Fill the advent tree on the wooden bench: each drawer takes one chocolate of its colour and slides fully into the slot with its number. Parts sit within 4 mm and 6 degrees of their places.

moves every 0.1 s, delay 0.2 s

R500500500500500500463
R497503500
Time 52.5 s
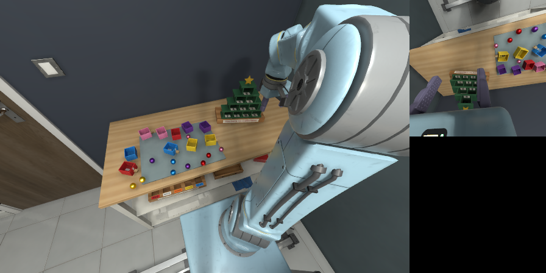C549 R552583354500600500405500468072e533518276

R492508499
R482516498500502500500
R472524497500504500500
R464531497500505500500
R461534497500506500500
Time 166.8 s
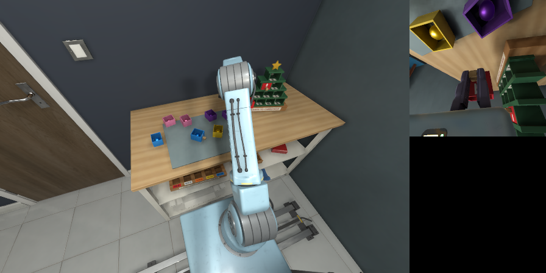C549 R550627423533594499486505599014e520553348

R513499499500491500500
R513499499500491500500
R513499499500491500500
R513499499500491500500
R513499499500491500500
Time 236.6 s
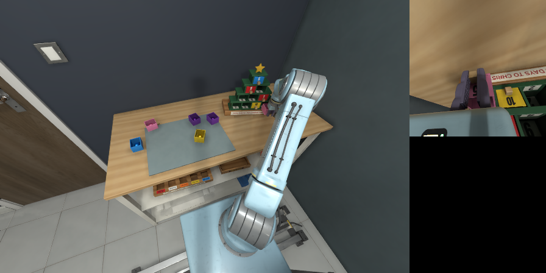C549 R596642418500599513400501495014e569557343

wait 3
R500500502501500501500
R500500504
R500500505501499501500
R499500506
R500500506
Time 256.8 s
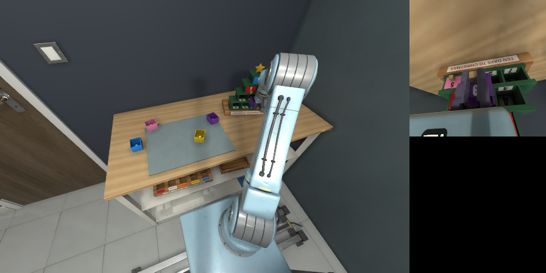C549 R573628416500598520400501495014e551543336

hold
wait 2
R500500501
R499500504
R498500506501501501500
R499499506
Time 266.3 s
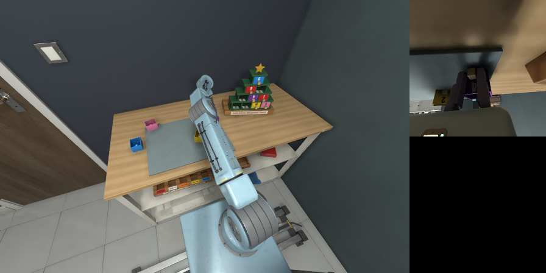C549 R506653430517594471585501553021e496594364

hold
R500500500500500500479
hold
hold
hold
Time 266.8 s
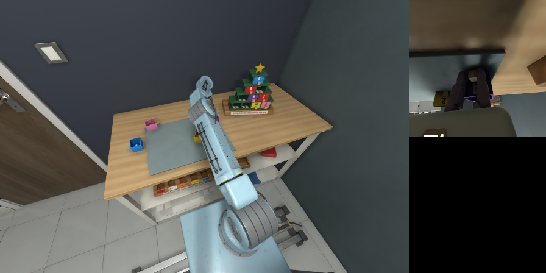C549 R506654430517594471585501553017e496595364

hold
hold
R500495500
R500489500
R500481500500500501500
R500476499500499502500
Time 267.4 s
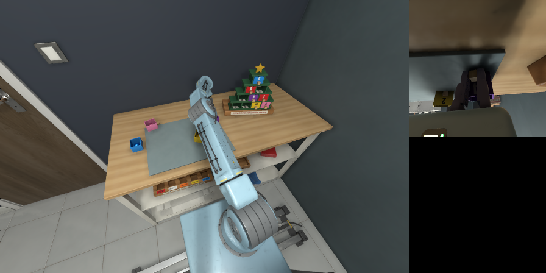C549 R506653429517594471585501553014e496594364

R498478495499495502500
R495484491498491502500
R493491491497490502500
R495494491498490501500
R496497492499490500500
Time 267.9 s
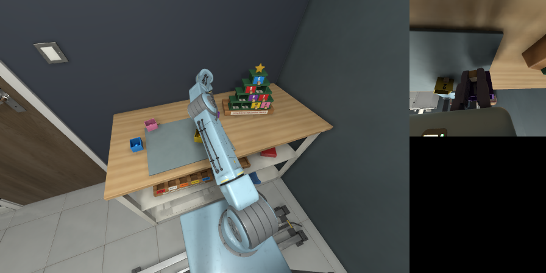C549 R505643428516594471581504559014e495587361

R495497492500490500500
R496498494500491500500
R495497493500491500500
R496497493500490500500
R496497493500490500500
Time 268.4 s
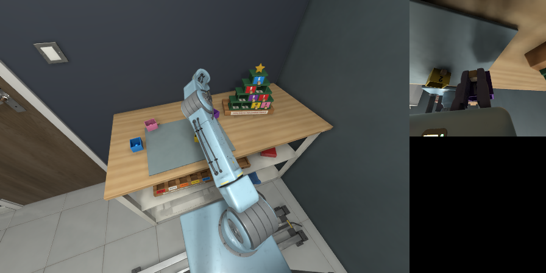C549 R503641424520594473570506571014e490581357

R496497493500491500500
R495497493500491500500
R496498493500490500500
R496498493500490500500
R495497493499490500500
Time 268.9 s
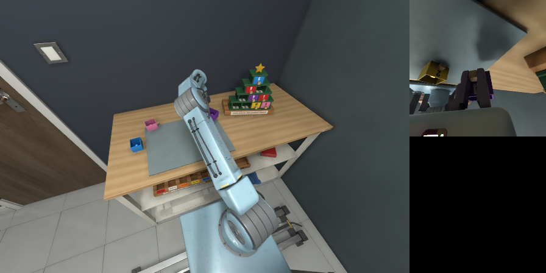C549 R500640420524594477556506583014e486575351

R496497493499491500500
R496498493500491500500
R495498492500490500500
R495497492500490500500
R496498493500490500500
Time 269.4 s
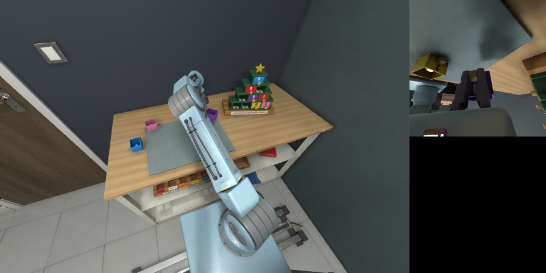C549 R498639416528594481540506591014e483570346

R496497493500490500500
R495498493500490500500
R495498493500490500500
R496498492500490500500
R496497492500490500500
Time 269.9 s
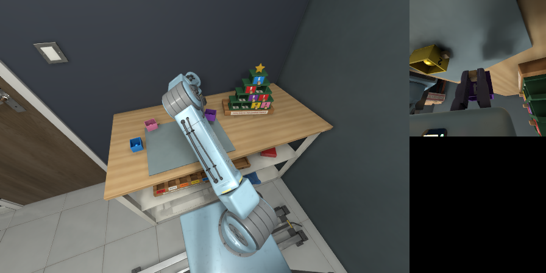C549 R495637412531594488520506598014e480565341

R496497492500490500500
R495498493500490500500
R495498492500490500500
R496498492500490500500
R496497492500490500500
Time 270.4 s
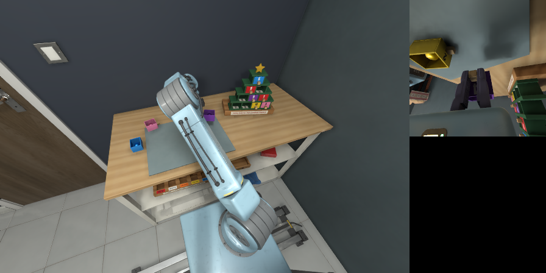C549 R493636408532594494501506600014e479559335

R495497492500489500500
R495498492500489500500
R495498492500489501500
R495498492500489501500
R495497492500489500500
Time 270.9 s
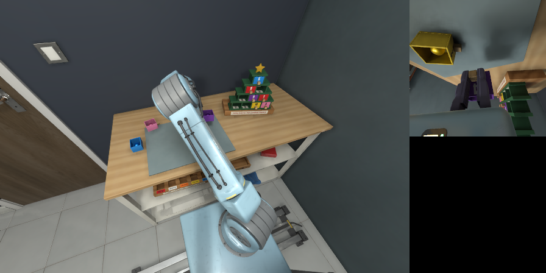C549 R491635403533594501481505598014e479554329

R495497492500489500500
R495498492500489500500
R496498491500489500500
R495498491499488500500
R495497491500488500500
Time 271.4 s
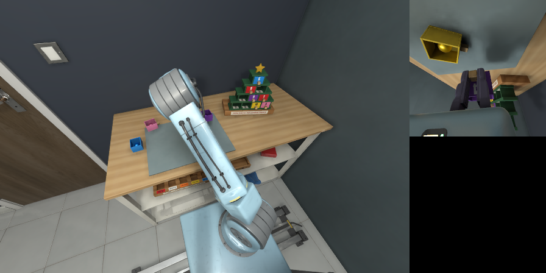C549 R488634399531595508462505592014e480548323

R494497492500489500500
R494497491500489500500
R495498491500488500500
R495498491500487500500
R494497491500487500500
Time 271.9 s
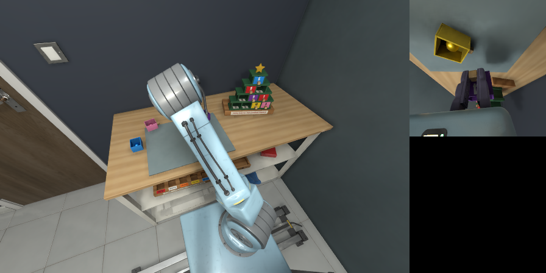C549 R485633394529595514443505582014e482543318

R494497491500487500500
R495497490499488500500
R495497490499488500500
R494497490500486500500
R494497490500486500500
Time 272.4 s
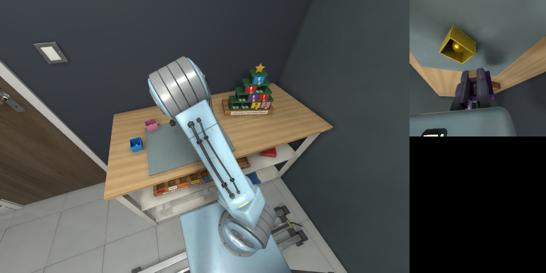C549 R482631390525595520426505567014e485539313

R493498489500486501500
R493497488501485501500
R492496485502483502500
R490495482502482502500
R490495483502487502500
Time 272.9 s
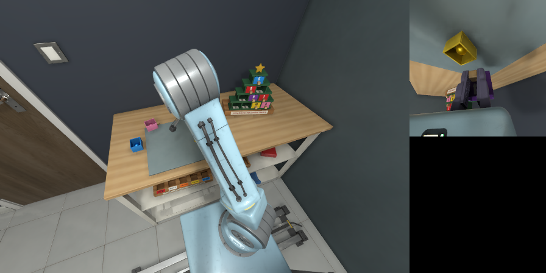C549 R479630383517595526410504543014e490534307

R491496486502493501500
R495498492501497501500
R499499497500499500500
hold
hold
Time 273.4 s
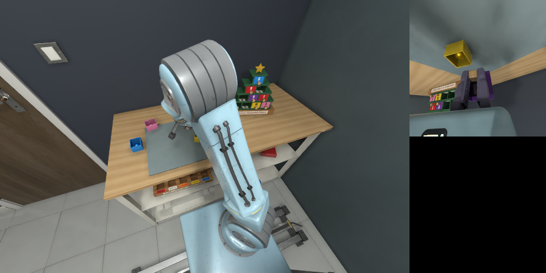C549 R474628376509594532403501524014e495529301

hold
B500495500
B500486500
R501500501 B500475500
B500464500
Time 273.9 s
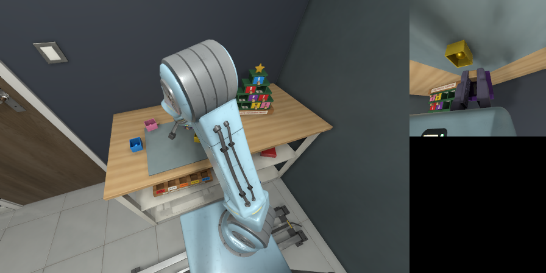C549 R475628375509594532403501524014e495529301

B501455501
B501448501
B500444501
B501440501
B501436500
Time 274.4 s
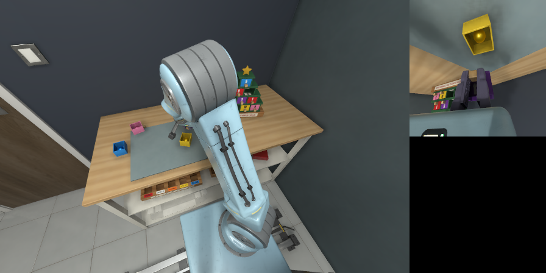C549 R475628376509594532403501524014e492529300

B500434500
B501434501
B501438501
B500440501
B501446500
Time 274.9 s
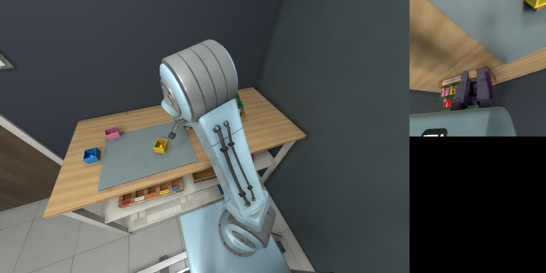C549 R475628376509594532403501524014e492529300

B501453500
B500461500
B500469501
B500480501
B500491500
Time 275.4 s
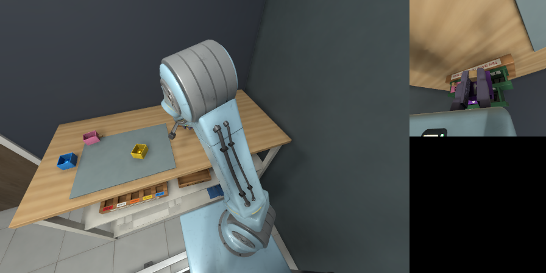C549 R474628376509594532403501524014e493529300

hold
hold
hold
hold
R500500503500498499500
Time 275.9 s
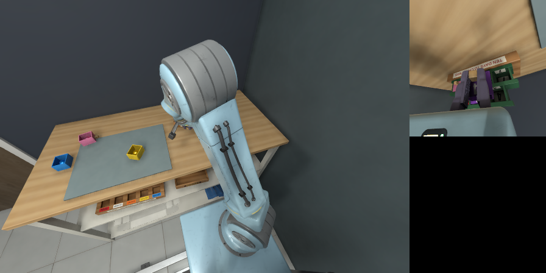C549 R474628376509594532403501524014e495529301

R501500507500495499500
R501500509499493499500
R501500508499492498500
R500500508500492499500
R500500508501491500500
R500499509501491502500
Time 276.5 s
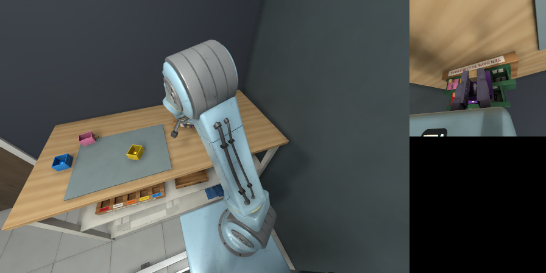C549 R475628379508594532401504515014e496530304

R500499509501491503500
R500500511501492503500
R500500512501494502500
R500500509
R500500506
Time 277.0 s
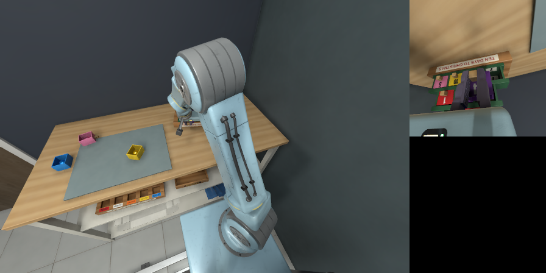C549 R475628384500594534400500499014e500530308

R499500504
hold
hold
hold
R500500501
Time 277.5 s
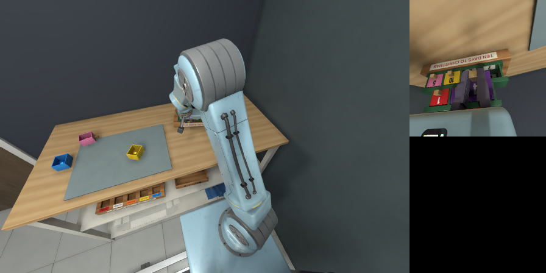C549 R474628387498594535400500496014e500531310

hold
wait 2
R501500501
R501500503
R501500505
R500500506
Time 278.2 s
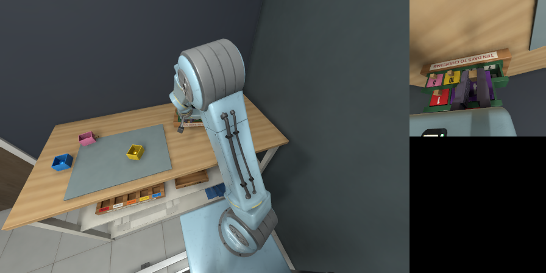C549 R475628387498594535400500496014e500531310

R499500506
R499500506
R500500505
R500499503
R500500500
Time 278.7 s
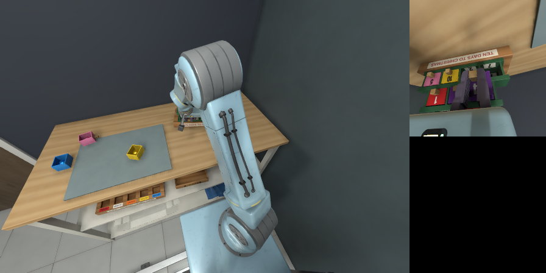C549 R475628391498594534400500496014e500532312

R500500500
hold
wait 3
R500499496
R500499492
R500499493
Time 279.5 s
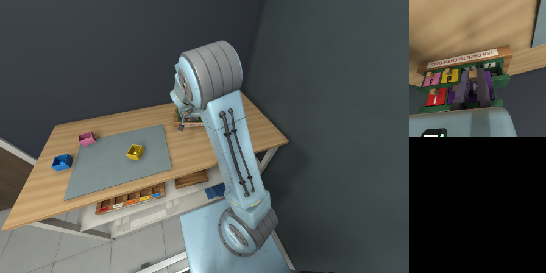C549 R475628391498594535400500496014e500532313

hold
hold
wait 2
R500501500502500501500
R500502501505501501500
R500502501507501500500
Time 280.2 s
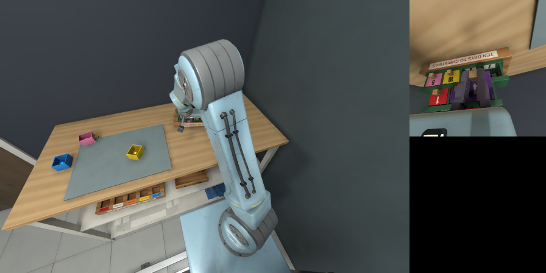C549 R475628389498594535400500496014e500531311

R500503501507500500500
R500502502506500500500
R501501503
R499500503
R500499504
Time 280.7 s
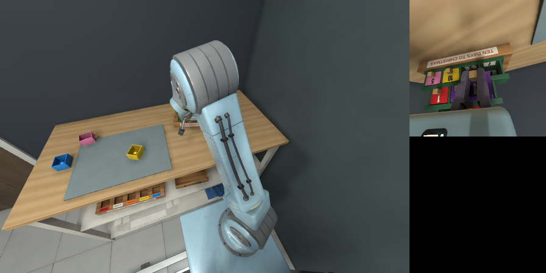C549 R475629389498590544400499497014e497531308

hold
R500500501
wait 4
R500501500
R500502500
R500502500
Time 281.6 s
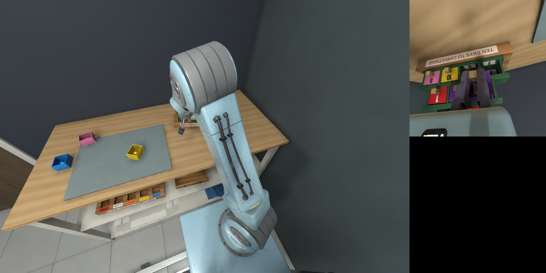C549 R475629391498589545400499497014e497531309

R500502500
R500502500
R500503500
hold
R500500500
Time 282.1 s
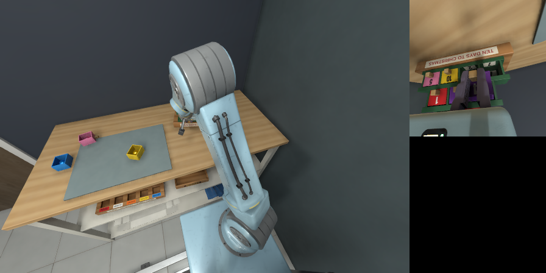C549 R475630391498589545400499497014e496532310

R500499500
hold
hold
hold
hold
hold
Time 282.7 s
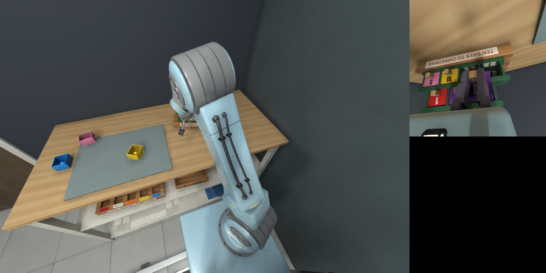C549 R475630391498589545400499497014e496532310

R501498500497500500500
R501496500494500500500
R501494500493500500500
R500494501493500500500
R500497503495500500500
R500500505
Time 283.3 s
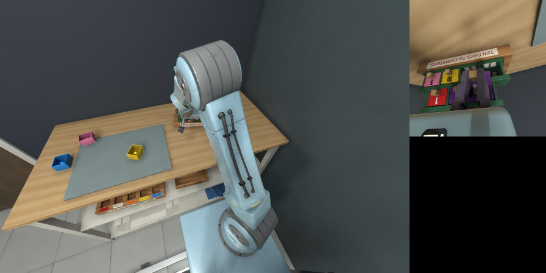C549 R475628390498593537400499497014e499532311

R501500506
R501500498
R501500495
hold
hold
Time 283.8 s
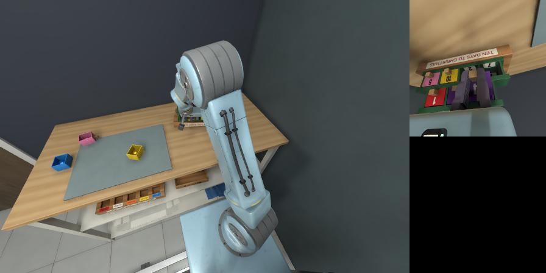C549 R475628391498594534400499497014e500532313

hold
hold
R501500496
R501500492
hold
hold
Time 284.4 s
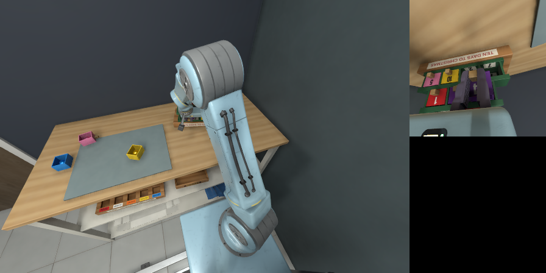C549 R475628390498594534400499497014e501532312

R500500499
R500500499
hold
hold
R499500500
